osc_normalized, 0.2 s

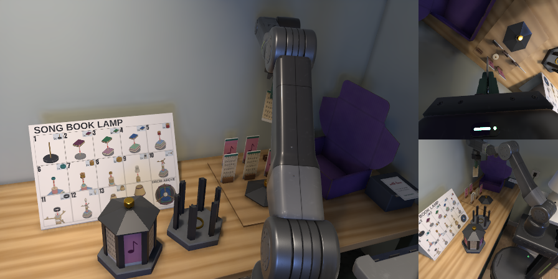R 715 -303 1105, 3 0 -100, -73 68 -2, 2. Base. Camera -328 352 1633, 79 -33 -52, -34 -94 8

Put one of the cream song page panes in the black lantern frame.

[-0.074, 0.131, 0.092, 0.003, 0.005, -0.228, 0.92, 0.000, 0.000, 0.000]
